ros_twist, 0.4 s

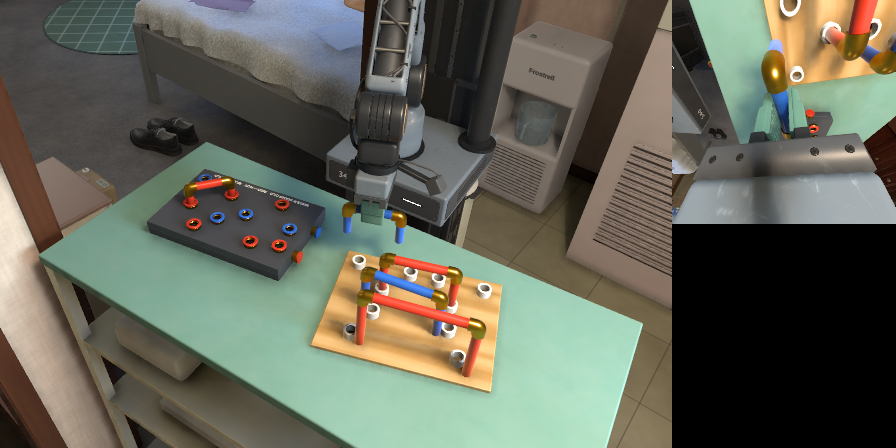R 422 152 982, 0 1 -100, 96 29 0, 14. Base. Camera 1108 490 1623, -64 -39 -66, -54 84 3

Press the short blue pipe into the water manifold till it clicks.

twist: {linear: {x: 0.057, y: -0.226, z: 0.007}, angular: {x: -0.01, y: 0.02, z: -0.20}}
gripper: {position: 0.000}
cmd_vel: {linear: {x: 0.000, y: 0.000}, angular: {z: 0.000}}
